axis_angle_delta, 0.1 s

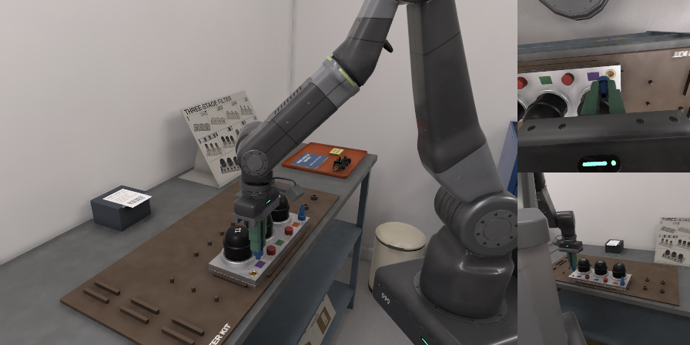R 416 -200 103, -1 0 -100, 73 68 -1, 12. Base. Camera 615 436 543, -28 -88 -38, -95 30 0

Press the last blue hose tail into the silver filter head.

position: 1.3 0.5 -2.1; rotation: 0.40 -0.92 -0.04 0.5; gripper: 0.0
base: 0.0 0.0 0.0
